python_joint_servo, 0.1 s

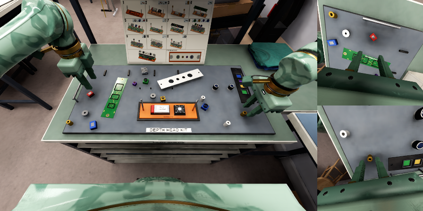R joints 110 76 -110 125 -123 95 -69, 401 -340 56, 0 0 -100, 100 0 0, 30. L joints 81 50 -62 106 129 -133 11, 497 260 106, 0 1 -100, 100 -1 0, 44. Torso joints 253. Base. Head 0 58. Camera 171 0 453, 53 0 -85, 0 -100 0
right.servo_j([1.925, 1.321, -1.915, 2.185, -2.151, 1.665, -1.204])
right.gripper.move(0.030)
left.servo_j([1.411, 0.865, -1.089, 1.856, 2.255, -2.323, 0.189])
left.gripper.move(0.044)
torso.move(0.253)
base.move(0.000, 0.000, 0.000)
head.move(0.000, 1.013)

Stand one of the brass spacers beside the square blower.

right.servo_j([1.887, 1.312, -1.925, 2.187, -2.181, 1.623, -1.167])
left.servo_j([1.412, 0.865, -1.089, 1.856, 2.255, -2.323, 0.190])
head.move(-0.002, 1.010)
